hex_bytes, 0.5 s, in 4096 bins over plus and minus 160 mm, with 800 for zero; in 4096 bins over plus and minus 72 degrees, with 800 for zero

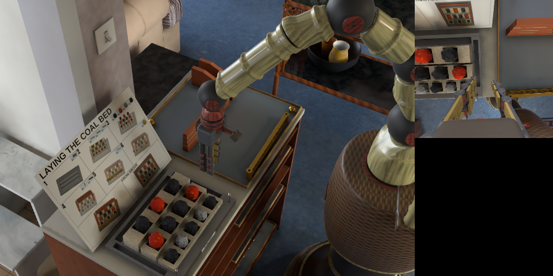R 24 1237 1043, 0 100 0, 51 0 86, 39. Base. Camera 1369, 1 73 68, 100 -1 0

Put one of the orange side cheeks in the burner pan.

B0DD427CB800800800B44800800800
